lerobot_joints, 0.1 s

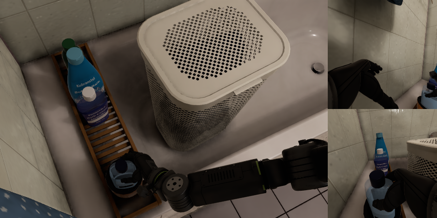R joints 1 12 -14 72 131 46 -36, 510 -308 153, 71 9 -70, 13 -99 0, 37, tips 12 14 104, 18 64 105, 3 65 105, -10 64 102, -23 60 92. L joints -11 14 -35 102 -40 -10 93, 420 -25 287, 39 -73 -56, -90 -17 -40, 81, tips 13 10 103, 18 -89 104, 3 -89 105, -11 -90 102, -24 -88 86. Torso joints 775. Camera 423 -74 1040, -2 -43 -90, -100 -2 3
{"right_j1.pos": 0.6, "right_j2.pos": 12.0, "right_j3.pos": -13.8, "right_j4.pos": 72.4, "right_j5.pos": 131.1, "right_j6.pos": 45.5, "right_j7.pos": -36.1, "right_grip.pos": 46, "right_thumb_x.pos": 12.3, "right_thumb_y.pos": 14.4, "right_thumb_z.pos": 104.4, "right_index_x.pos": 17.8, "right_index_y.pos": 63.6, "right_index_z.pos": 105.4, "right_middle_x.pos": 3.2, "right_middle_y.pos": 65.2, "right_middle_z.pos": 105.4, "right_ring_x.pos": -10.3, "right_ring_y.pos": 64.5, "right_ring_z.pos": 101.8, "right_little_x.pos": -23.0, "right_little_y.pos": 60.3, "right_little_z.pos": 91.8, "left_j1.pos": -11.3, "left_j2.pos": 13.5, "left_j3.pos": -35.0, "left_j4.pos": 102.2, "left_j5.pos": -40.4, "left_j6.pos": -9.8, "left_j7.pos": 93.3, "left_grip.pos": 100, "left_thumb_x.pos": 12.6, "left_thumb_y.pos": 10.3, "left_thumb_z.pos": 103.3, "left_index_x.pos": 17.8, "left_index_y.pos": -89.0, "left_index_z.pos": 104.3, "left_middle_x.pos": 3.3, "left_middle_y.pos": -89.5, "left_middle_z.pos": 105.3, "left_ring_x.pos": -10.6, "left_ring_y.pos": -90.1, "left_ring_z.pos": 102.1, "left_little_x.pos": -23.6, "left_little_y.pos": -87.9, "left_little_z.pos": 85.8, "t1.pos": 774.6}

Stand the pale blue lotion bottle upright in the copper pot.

{"right_j1.pos": 0.9, "right_j2.pos": 11.9, "right_j3.pos": -13.8, "right_j4.pos": 71.8, "right_j5.pos": 131.0, "right_j6.pos": 45.4, "right_j7.pos": -35.9, "right_grip.pos": 28, "right_thumb_x.pos": 13.1, "right_thumb_y.pos": 37.4, "right_thumb_z.pos": 98.5, "right_index_x.pos": 17.1, "right_index_y.pos": 50.7, "right_index_z.pos": 102.9, "right_middle_x.pos": 3.4, "right_middle_y.pos": 57.9, "right_middle_z.pos": 103.7, "right_ring_x.pos": -10.0, "right_ring_y.pos": 61.3, "right_ring_z.pos": 101.4, "right_little_x.pos": -22.9, "right_little_y.pos": 60.2, "right_little_z.pos": 91.8, "left_j1.pos": -11.2, "left_j2.pos": 13.5, "left_j3.pos": -35.0, "left_j4.pos": 102.1, "left_j5.pos": -40.3, "left_j6.pos": -9.8, "left_j7.pos": 93.4, "left_grip.pos": 100, "left_thumb_x.pos": 12.6, "left_thumb_y.pos": 10.3, "left_thumb_z.pos": 103.3, "left_index_x.pos": 17.8, "left_index_y.pos": -89.0, "left_index_z.pos": 104.3, "left_middle_x.pos": 3.3, "left_middle_y.pos": -89.5, "left_middle_z.pos": 105.3, "left_ring_x.pos": -10.6, "left_ring_y.pos": -90.1, "left_ring_z.pos": 102.1, "left_little_x.pos": -23.6, "left_little_y.pos": -87.9, "left_little_z.pos": 85.8, "t1.pos": 774.3}
